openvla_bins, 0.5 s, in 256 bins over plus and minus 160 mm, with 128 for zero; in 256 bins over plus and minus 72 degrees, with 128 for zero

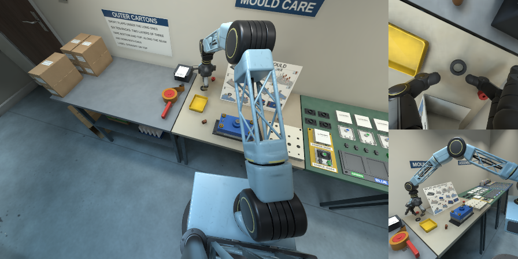R 75 -327 1091, 0 53 85, -4 -85 53, 54, tips 0 -40 163, 30 124 157, 0 37 166, -30 125 157. Base. Camera 788, 0 -52 -86

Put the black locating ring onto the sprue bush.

125 128 141 128 128 128 91 128 128 128 128 128 128 128 128 128 128 128 128 128 128 128
